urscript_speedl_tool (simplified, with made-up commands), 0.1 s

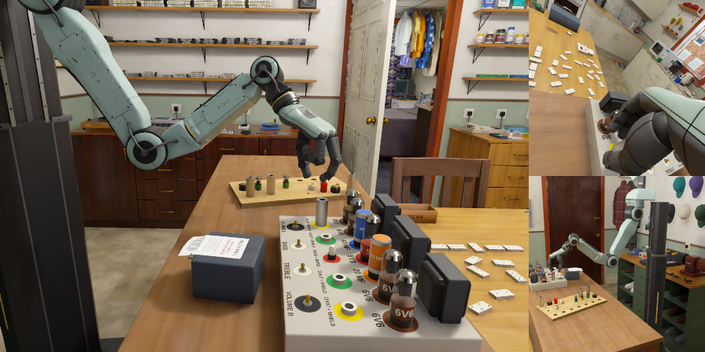R 127 230 806, 5 100 -4, 78 -6 -62, 31, tips 19 31 149, 31 81 150, 8 81 150, -13 48 79. Base. Camera 388, 0 29 96, 100 -1 0

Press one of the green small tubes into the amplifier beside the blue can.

speedl(in_tool([0.152, -0.172, 0.022, 0.00, 0.00, 0.00]), a=5)
rq_move(186)
set_thumb([0.000, 0.000, 0.000])
set_index([0.000, 0.000, 0.000])
set_middle([0.000, 0.000, 0.000])
set_ring([0.000, 0.000, 0.000])
set_base([0.000, 0.000, 0.00])
